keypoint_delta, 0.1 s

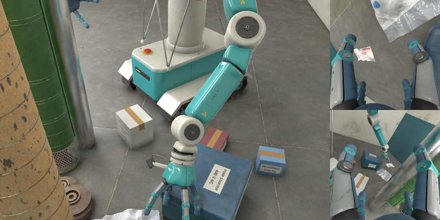R -318 380 1099, 62 7 -78, -77 24 -59, 126, tips 0 -73 123, 72 0 123, 0 72 123, -72 0 123. L 23 672 440, -15 83 -54, -34 47 81, 122, tips 0 62 127, 73 0 123, 0 -73 123, -67 0 125. Camera 840, 0 61 79, 100 0 0

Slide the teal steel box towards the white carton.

R500500500500500500500499500 L509508511506504510502502499t500520491i500500500m500500500r490500496
